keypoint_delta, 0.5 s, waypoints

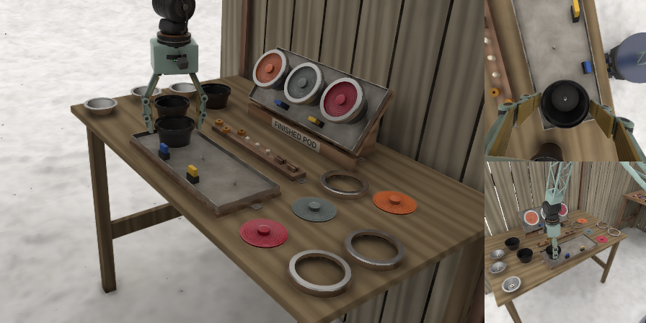R -165 609 1385, 0 100 0, -96 0 -27, 125. Base. Camera 679, 2 46 89, 100 -5 0

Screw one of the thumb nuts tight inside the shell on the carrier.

R505465506462501489539501511 B499500500
